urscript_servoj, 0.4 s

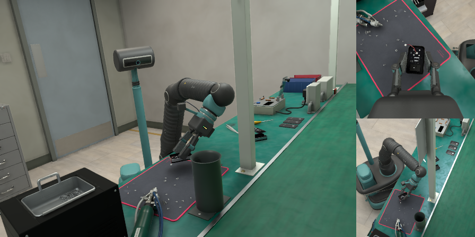R joints 77 20 69 -45 95 -87, 23 -570 810, -71 -9 -70, -13 99 0, 43. Torso joints 88. Camera -116 -1388 1156, 17 95 -27, 97 -20 -11
servoj([1.3428, 0.3500, 1.2005, -0.7912, 1.6546, -1.5125])
rq_move(140)
set_torso([0.088])

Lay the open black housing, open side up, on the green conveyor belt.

servoj([1.3340, 0.3522, 1.1663, -0.7954, 1.6851, -1.5294])
rq_move(159)
